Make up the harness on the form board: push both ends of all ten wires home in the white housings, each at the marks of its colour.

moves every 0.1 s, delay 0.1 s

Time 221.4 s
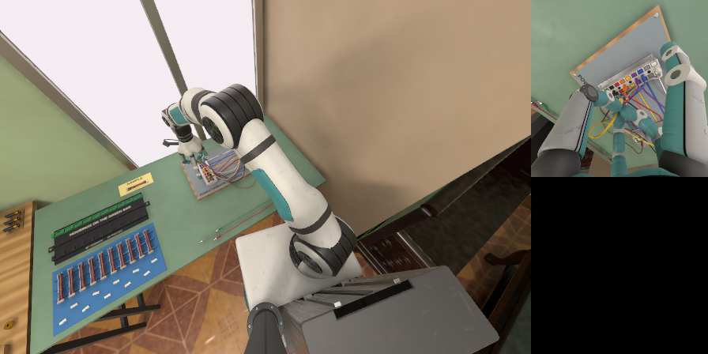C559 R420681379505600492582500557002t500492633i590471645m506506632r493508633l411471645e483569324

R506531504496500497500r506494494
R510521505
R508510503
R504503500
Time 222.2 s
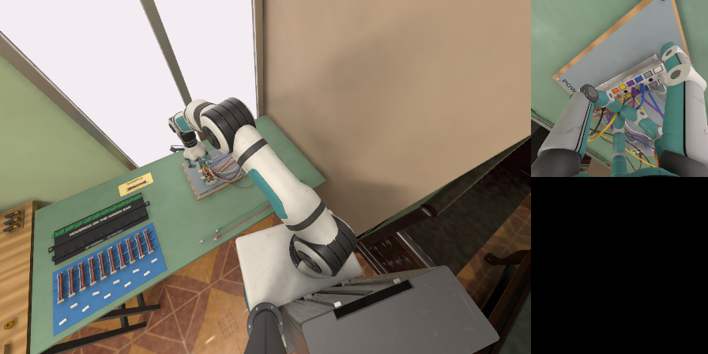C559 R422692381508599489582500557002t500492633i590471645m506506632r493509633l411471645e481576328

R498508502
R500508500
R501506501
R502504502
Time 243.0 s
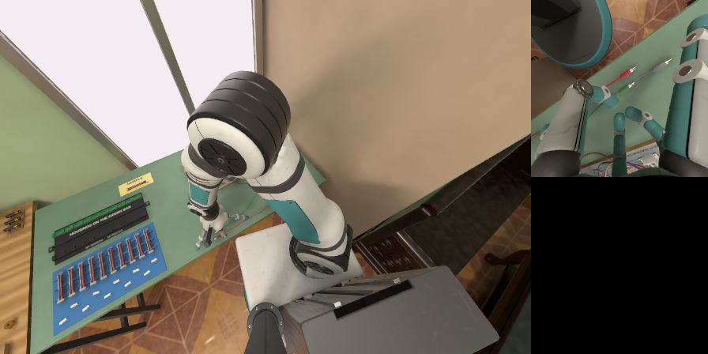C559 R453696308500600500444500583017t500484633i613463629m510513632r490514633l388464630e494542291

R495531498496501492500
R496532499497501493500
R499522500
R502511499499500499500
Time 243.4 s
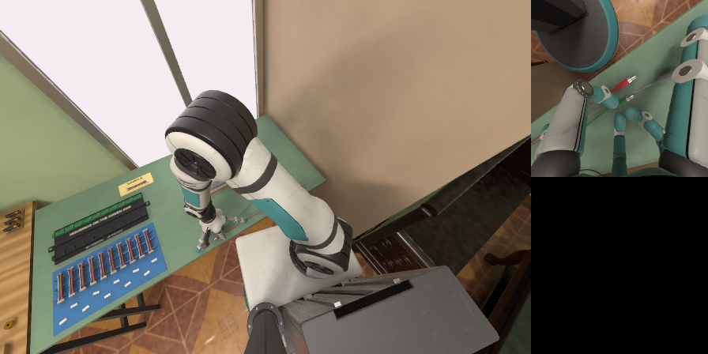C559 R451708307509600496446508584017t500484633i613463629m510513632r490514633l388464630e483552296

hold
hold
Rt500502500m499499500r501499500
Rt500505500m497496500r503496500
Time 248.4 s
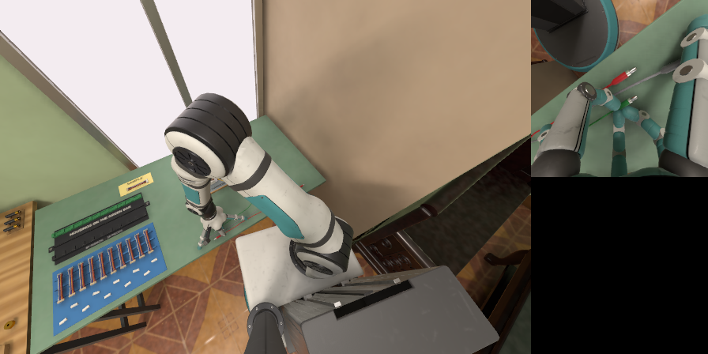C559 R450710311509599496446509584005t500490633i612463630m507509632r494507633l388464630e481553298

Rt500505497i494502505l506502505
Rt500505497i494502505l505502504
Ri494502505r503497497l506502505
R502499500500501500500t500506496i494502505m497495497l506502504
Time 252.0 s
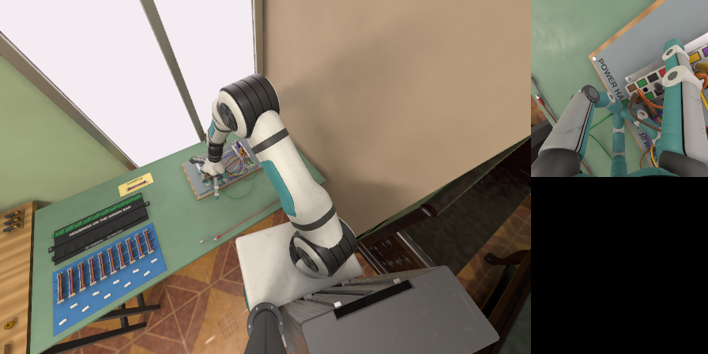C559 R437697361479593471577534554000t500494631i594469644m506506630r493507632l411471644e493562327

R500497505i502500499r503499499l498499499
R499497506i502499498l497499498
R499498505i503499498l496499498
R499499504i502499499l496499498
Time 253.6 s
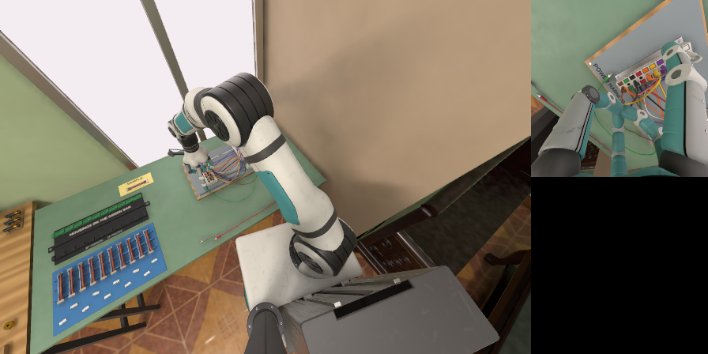C559 R430679365503600493582502558000t500495631i590471644m506506631r494506632l410471645e490556316

Rt500500501i499500501m499500500r502500499l501500500
R501502497500501500500t500499500i503499499r502500499l497499498
R503509491502504501500t500497500i511496494m500502500r501502499l489496494
R504517484503507501500t500493500i513496492m502505501r499505500l484495491
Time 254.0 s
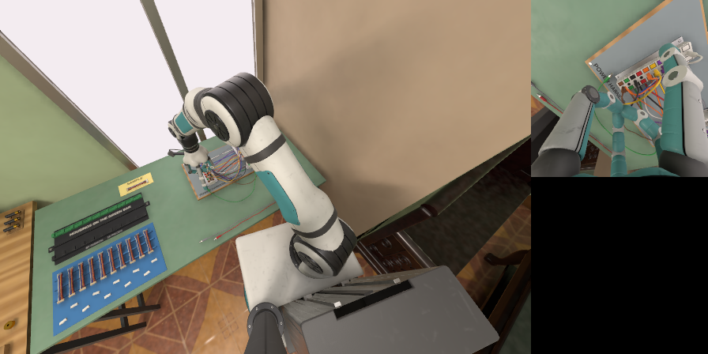C559 R430680365503600493583502556001t500493632i590471645m506506632r493506633l410471644e490555315

R504523478504509501500t500491501i518494488m503506501r497506500l484495490
R504526476504509501500i513496491l488496491
R504522480503508501500i511497491l491497492
R503515487503506501500
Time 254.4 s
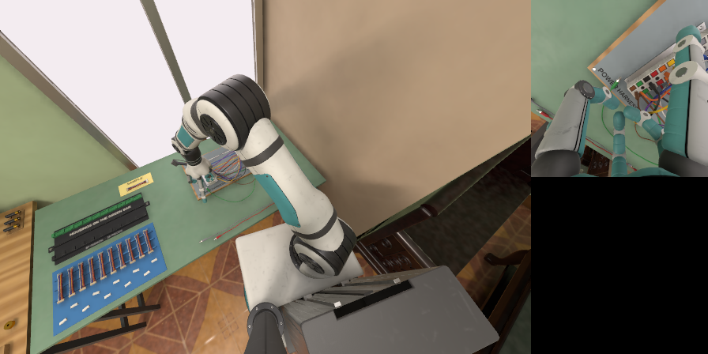C559 R431690356501600498589500545014t500484633i608465633m509512633r491512632l392465634e487555313

R503506494
R502500497
hold
hold
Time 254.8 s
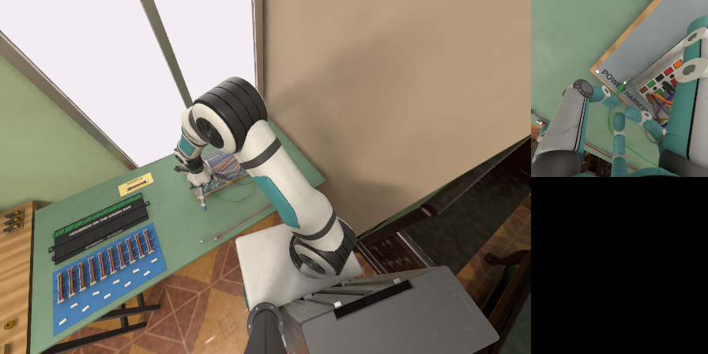C559 R431693354500600500591500542016t500484633i613464629m510513633r490512632l388464629e487555312

R500517501502500501500
R499534501504500502500
R500534500503500502500
R500523500502500501500
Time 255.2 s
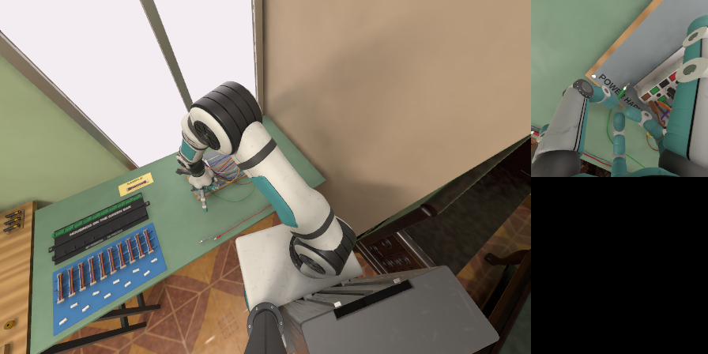C559 R431703354499600504591500542016t500484633i613464629m510513633r490513632l388464629e483561314

R501512500
hold
Rt500501501m502498501r501499501
Rt500504501m499495501r503497501
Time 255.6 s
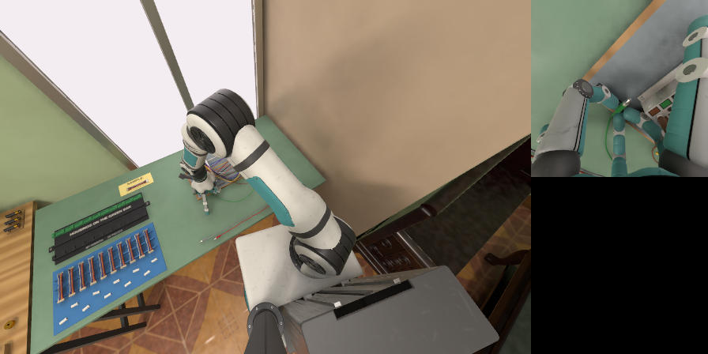C559 R431707354498600505591499542014t500484632i613464629m507513632r491512632l388464629e481563315

hold
Rt500504501m499495500r503497501
Rt500505500m498495500r503497500
Rt500501500m498495500r503497500
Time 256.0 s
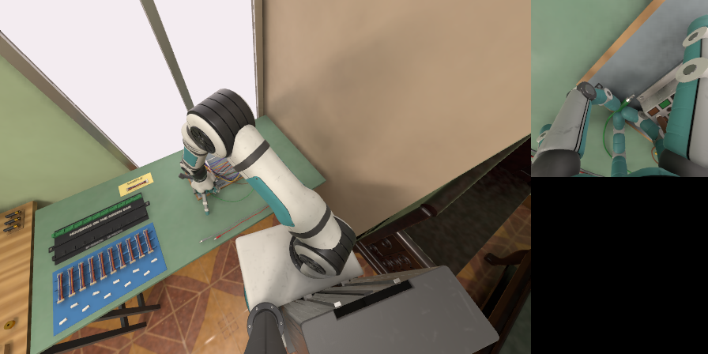C559 R431707354498600505591500542006t500489633i613464629m505510633r492509632l388464629e481563315

Rt500501499m500498499r501500499
Rt500504497i498500502m499496497r503498497l502500502
Rt500507495i494502505m497494495r505496496l504501504
Rt500507495m497493495r506495496l506502505
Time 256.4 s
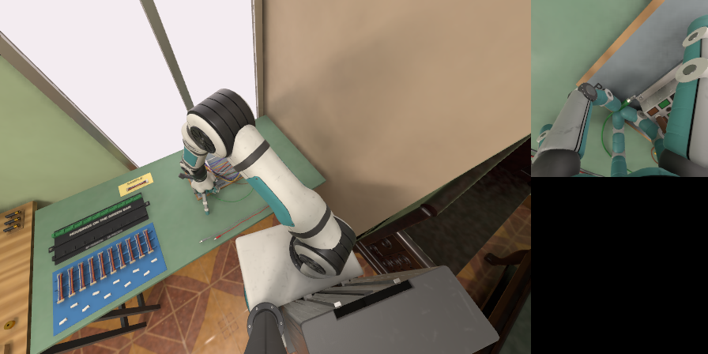C559 R431707355498600505591499542004t500490632i612464630m505509633r492508632l388463630e481563315

Ri494502505l506502505
Ri494502505l506502505
Ri494502505l506502505
Ri494502504l506502504
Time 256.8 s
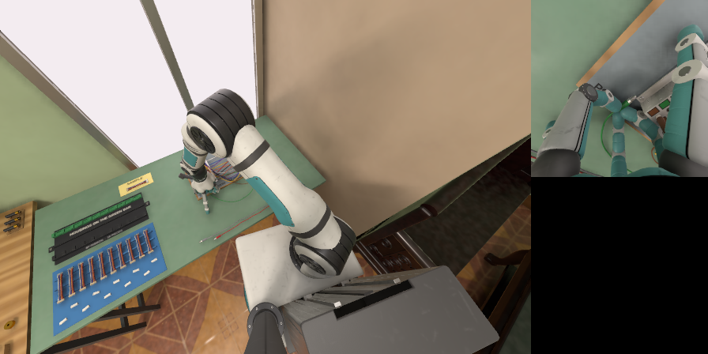C559 R431707354498600505591499542003t500491632i604466636m505508632r493507632l395466636e481563315

Ri494502504l506502504
R502500499499499501500i493502504l506502504
R506494494495496504500l506502504
R511488490491493506500i493502504l506502504
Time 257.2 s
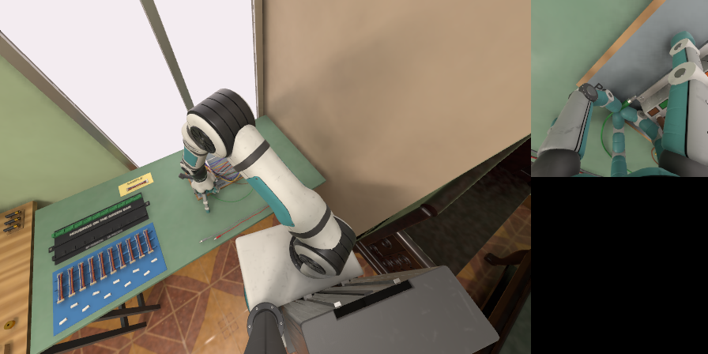C559 R431707354497600504590501543003t500491632i600468639m505508633r493507632l402468641e483561315

R516488495488492508500i493502504
R519492504486492510500i494502503
R519496508485491510500
R514497510487492509500
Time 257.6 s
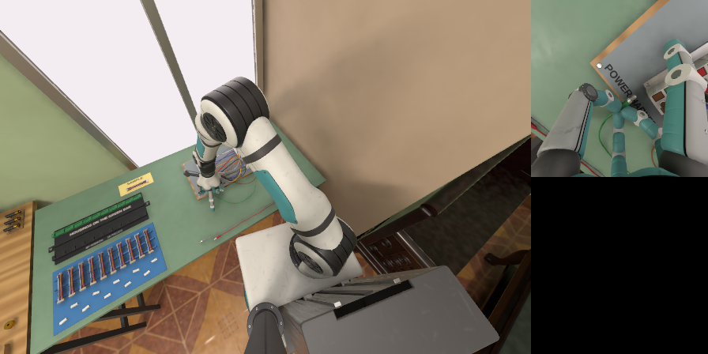C559 R437703353485598485584521551003t500491632i591470644m505508633r493507632l406469644e491559322

R508499511490494507500
R504499508494497504500
hold
hold
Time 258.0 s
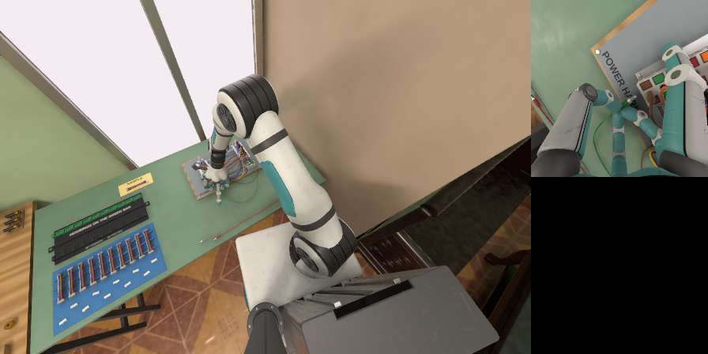C559 R440703356478593471577534553003t500491632i590471644m505508633r493507632l407469644e493562327

hold
R501499505
R499498510
R498496507
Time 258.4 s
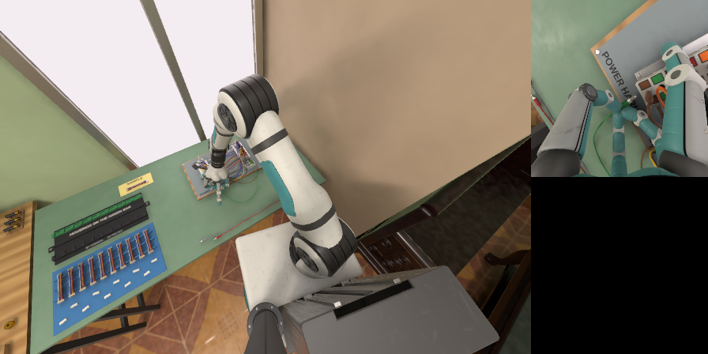C559 R440703358479593471577534553003t500491632i590471645m505508633r493507632l407469644e493563328

R497495502500500500500
R496494502t500506496i500501500m497495496r504497497l499500499
R497495503500500500500t500505497i502500499r504498497l498500498
R497494504i503499498r505497497
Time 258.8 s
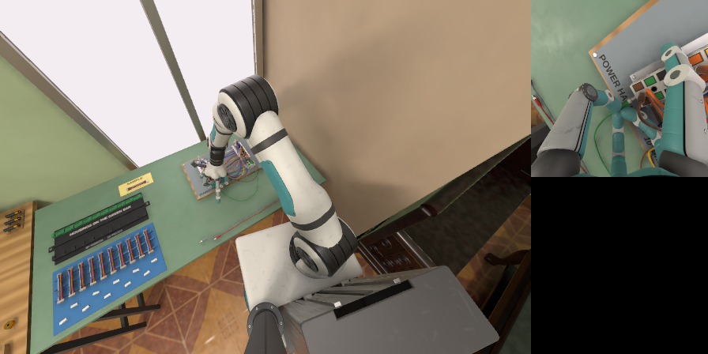C559 R438701359479593471577534553004t500491632i589471645m504509633r492507632l407469644e493563328

R498494504t500505496l501500500
R498493506
R498493507t500507495i500500501m498492494r506496496l503501502
R498494507i498501501l503501502
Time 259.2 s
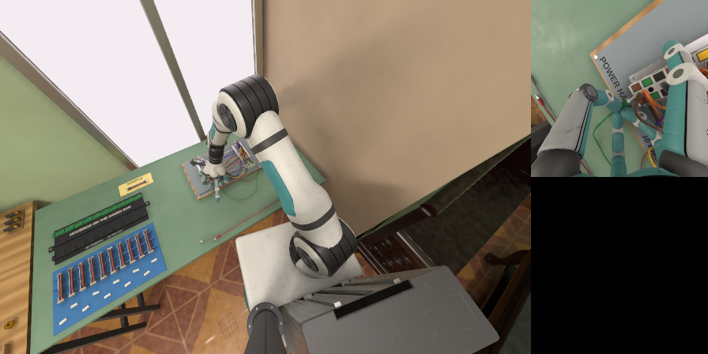C559 R438699360479593470577534553005t500491633i592470643m503510634r492507632l407469643e493563328

R498495507
R500497505
R500497504i499500501m496495495l502501501
R499497504
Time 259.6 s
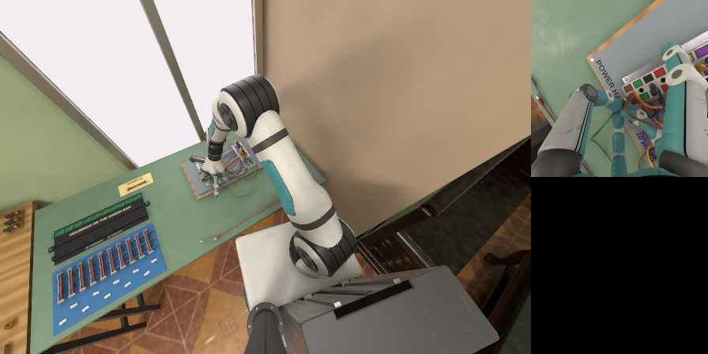C559 R437698363479593471577534553002t500491633i590471644m505506632r492508633l409470645e493563328

R499498504
R499499504
R500497503501500500500
R502485498502500498500
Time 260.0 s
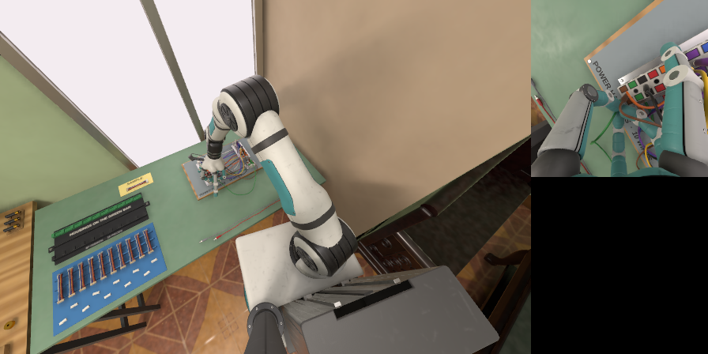C559 R436697365479593471577534553002t500491633i590471645m505506632r492508633l410471645e493564329

R505472492504500497500
R507464489505500496500
R505462491506500495500
R496463500509500492500
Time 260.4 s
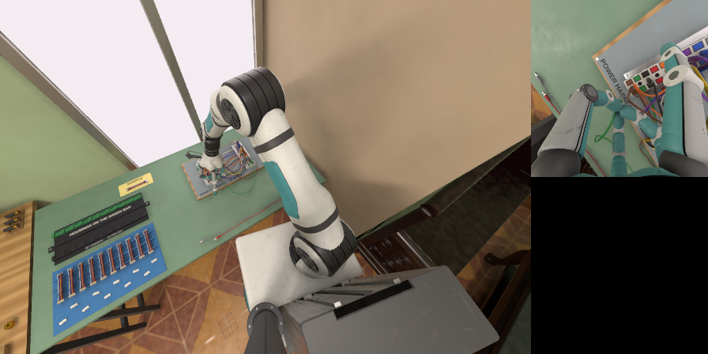C559 R438685362484596477579527555002t500491633i590471645m505506632r492508633l411471645e497553319

R486470508511500488500
R475490509510500487500
R472511505508500488500
R482527503502500491500
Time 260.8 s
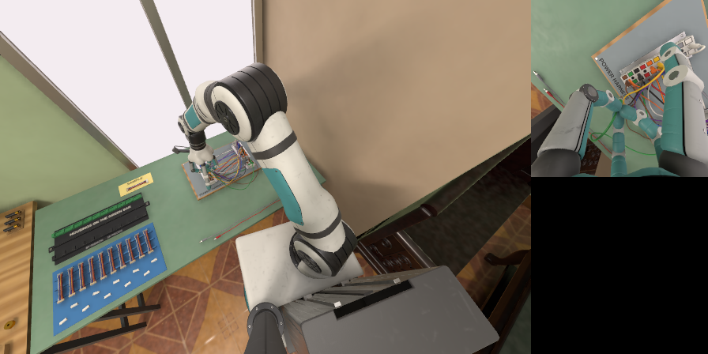C559 R430677365500600491582505557002t500491633i590471645m505506632r492508633l411471645e490556316

R497533502497500494500
R509528504496500497500
R513518506
R510508504
